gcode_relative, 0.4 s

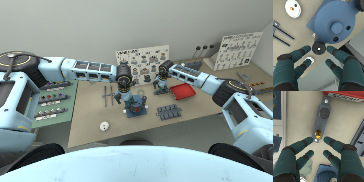R 527 -174 855, 0 0 -100, -89 -45 0, 22, tips 18 -19 131, 19 19 131, -19 19 131, -19 -20 131. L 361 71 948, -11 8 -99, -61 -79 0, 35, tips 19 26 131, 19 -25 131, -19 -25 131, -19 25 131. Base. Head 0 57. Camera 124 0 1448, 54 0 -84, 0 -100 0

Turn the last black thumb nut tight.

T2 G91 G1 X0.2 Y-0.9 Z0.9 A0.0 B0.1 C1.4 S34.8
